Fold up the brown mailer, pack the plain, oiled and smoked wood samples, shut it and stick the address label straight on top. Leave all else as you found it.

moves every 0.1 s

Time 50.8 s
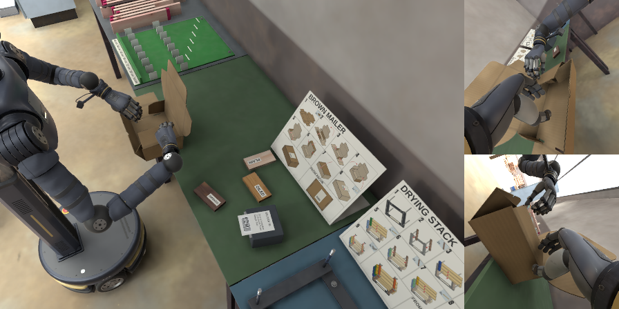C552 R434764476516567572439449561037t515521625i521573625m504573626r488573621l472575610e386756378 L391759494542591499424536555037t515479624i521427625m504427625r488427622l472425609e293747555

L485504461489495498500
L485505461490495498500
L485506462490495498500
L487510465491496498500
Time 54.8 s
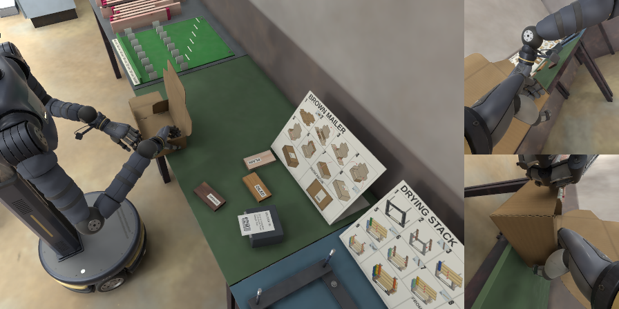C552 R439776478563571532461493592035t515521625i521575625m504568626r488566621l472568609e378760378 L393774468547587482420550533037t515479624i521427625m504427625r488427622l470422608e285764525

R509513500502498499500t501518496i500492499m501496498r499500500l500499500 L509501505l499499501
R505508497501499500500t503535488i500483496m501492496r500501500l500501500 L509500504l500500501
R502503497498502500500t506545479i499477493m501489495 L509500503l500500501
Rt506540481i499483495m500489496 L507502504
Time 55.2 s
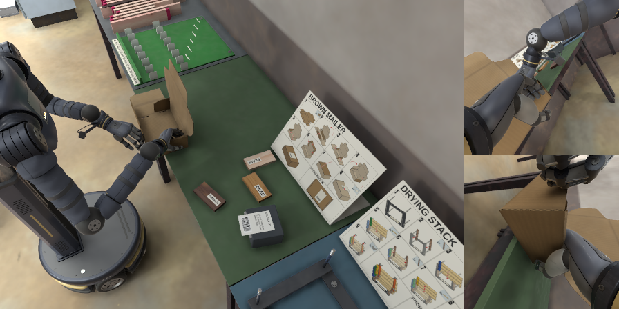C552 R442779477564570530463494593011t514535622i520561623m504561623r488565622l472568609e378760378 L397774469547586481420551533037t515479624i521427625m504427625r488427622l476427609e288764526

R498502502500500500500t506537481i500485496m500488497r500497500l500497500 L506503504
Rt507535481i500486495m500488496r500495500l500495500 Ll494496500
Rt507537480i500485495m501487496r500494500l500494500
Rt508539479i499485494m501487495r500495500l500495500 Ll493494500
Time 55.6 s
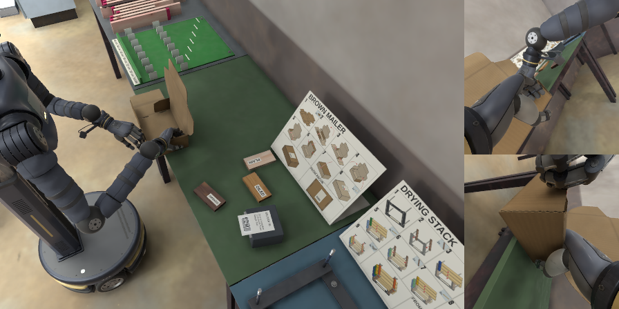C552 R442779478564571529464495593010t514535623i521560623m504560624r488560622l472562609e378760379 L397774470548586482420551533037t515479624i521427625m504427625r488428621l476428609e288764526

L502503502
Rr501494498 L497502505l492493500
Rr501493497 L491502508
L485500510l492496500
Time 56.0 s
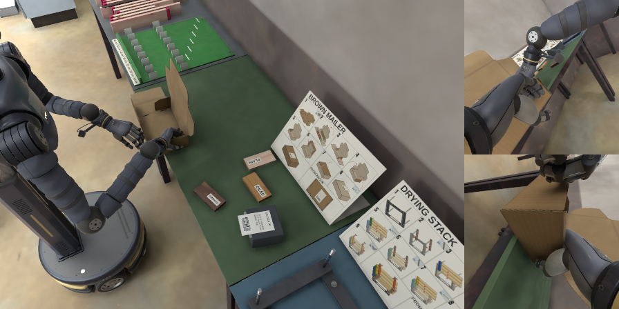C552 R442779478564571529464495593010t514535623i520560623m504559624r488558621l472560609e378760379 L394774472547586482420550533037t515479624i521427625m504427625r488427622l472422609e286763528

L480499511
L478499510l498501500
L478499509l503504500
L479499510l504504500
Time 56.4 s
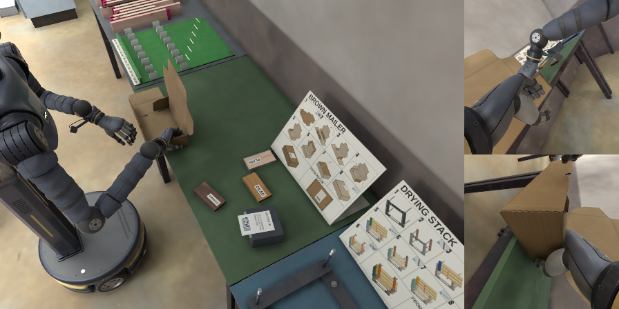C552 R442779478564571530463495593010t514535623i520560623m504559624r488558621l472560609e378760379 L385774476547587482420550533037t515479624i521427625m504427625r488427622l470423609e277759533

L480499509
L487499505l502501500
L496499502
hold
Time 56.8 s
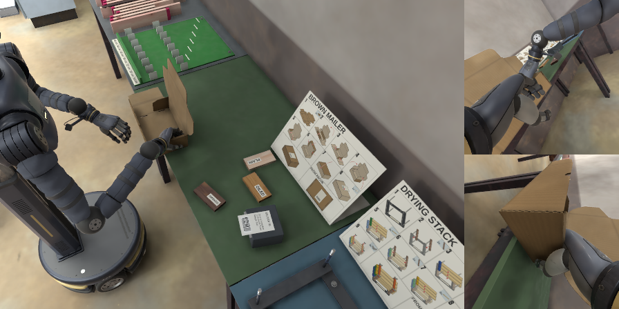C552 R441779478564570530462495593010t514535623i520560623m504559624r488558621l472560609e378760379 L380773478546587481420550533037t515479624i521427625m504427625r488427622l473425609e271756535

hold
Rt509539478
hold
hold
L499500499
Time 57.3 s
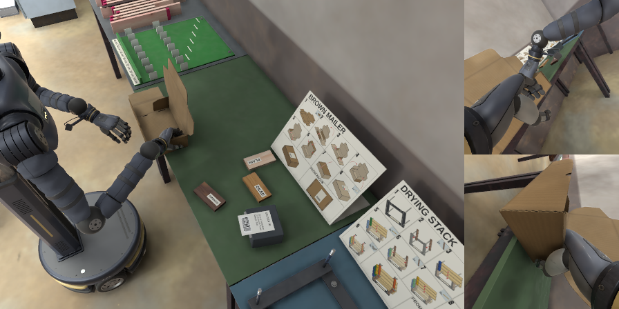C552 R442779478564571530462495593010t514535623i520560623m504559624r488558621l472560609e378760379 L381773478546587481420550533037t515479624i521427625m504427625r488427622l473425609e271756536

hold
hold
hold
R499502500t504522492i500493498m500494498r500497499
Rt499500500i500499500m500499500r500499500
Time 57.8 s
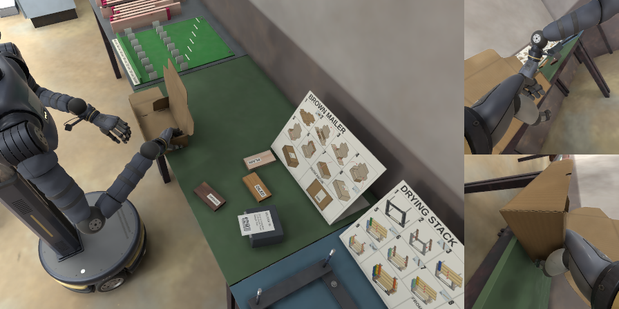C552 R442779478564571530462495593010t514534623i520560623m504559624r488558621l472560609e378760379 L380773478546587481420550533037t515479624i521427625m504427625r488427622l473425609e271756535

R500502500t500499500i500501500m500501500r500502500l500502500
R501502500t502509499i501502501m500499500r500499500l501500500
R502502500t504528490i500493498m500495498r500498499
R502502500502499500500t506542480i500483494m500490496r500495498l500499500
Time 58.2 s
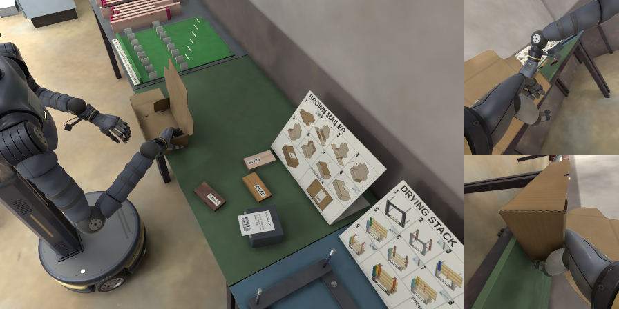C552 R442779478564571530463495593012t514534624i521561624m504561625r488560622l473560609e379760379 L380773478546587481420550533037t515479624i521427625m504427625r488427622l473425609e271756535

R501502500503498501500t507543476i499480492m501487495r501493497
R500502500503497501500m501487494
R500502500503497500500i500482492
R500502500504497500500
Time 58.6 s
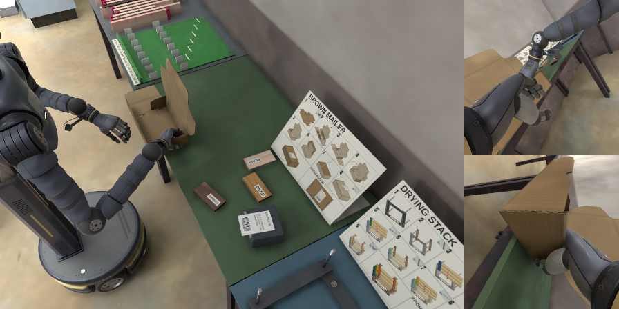C552 R442779478562571534460492591008t514536624i519560624m505560625r488559621l472560609e380759377 L380773478546587481420550533037t515479624i521427625m504427625r488427622l473425609e271756535

R499502499504497501500
R499502499503498501500
R499502500501500500500
R498502500498503499500
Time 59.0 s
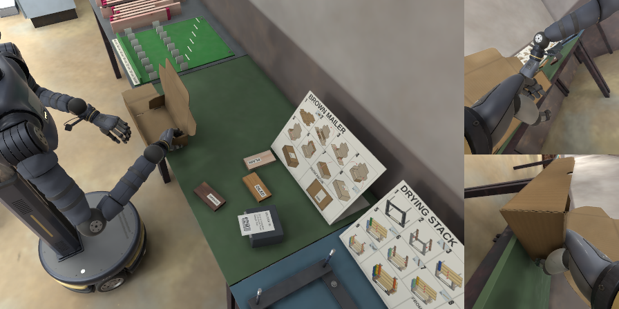C552 R442779478560570537458488590008t515537624i521560624m505560625r488559621l472560609e380758376 L380773478546587481420550533037t515479624i521427625m504427625r488427622l473425609e271756535

R498503500497504498500
R499502500497504498500
R499502500498503499500
hold
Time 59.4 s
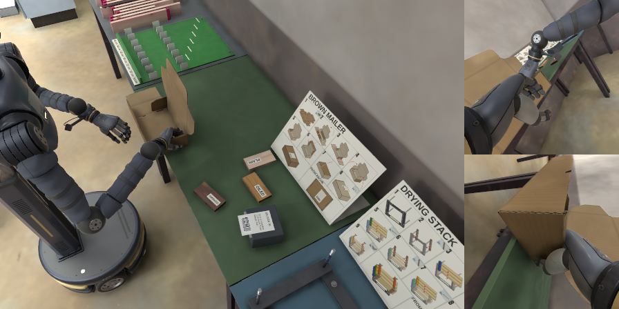C552 R442779478564571530463494593007t515537624i521559624m505560625r488559621l472560609e379760378 L380773478546587481420550533037t515479624i521427625m504427625r488427622l473425609e271756535

hold
R499501501493499503500 L493499518500498502500
R500501502486497505500 L485497536501496505500
R501501503484496506500 L482497542502495506500
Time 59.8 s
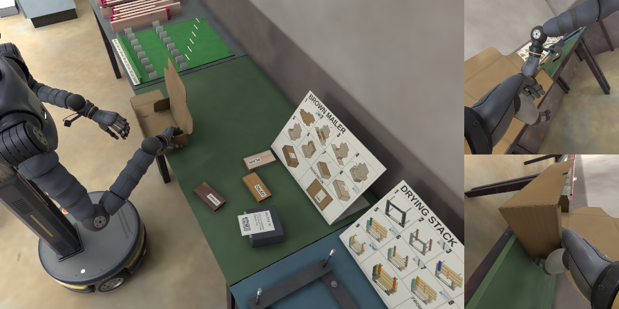C552 R442779478561575524461503592006t515538623i521560624m505559624r488558621l472560609e383759382 L377773486544588483417547531037t515479624i521427625m504427625r488427622l473425609e267752541

R502501503483497507500 L482497541502495506500
R502501502483497508500i499481492r500497499 L483497540502495506500
R502501503483497508500 L483497541502495506500
R502502503483496507500 L483497541502494505500
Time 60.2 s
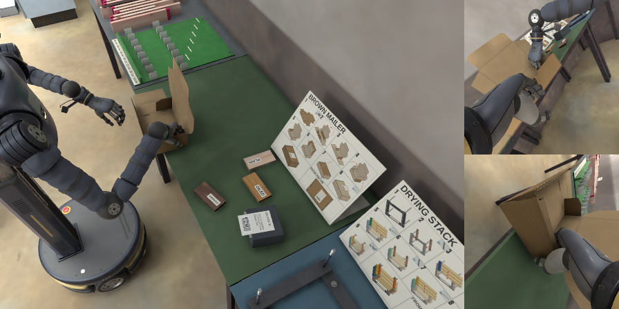C552 R442778479553585506455521587005t517539623i520560624m505558623r488555619l473559609e395754391 L368771504537592489411539525037t515479624i521427625m504427625r488427622l473425609e258737553

R501503503483496507500t503538477i500480491m500491497r500500501 L483497541502494505500
R501506502486498507500r500499500 L483497541501495506500
R500509501490499505500 L484498539501495506500
R499512500493499504500t500539476m500494498r500498499l496503501 L491499524
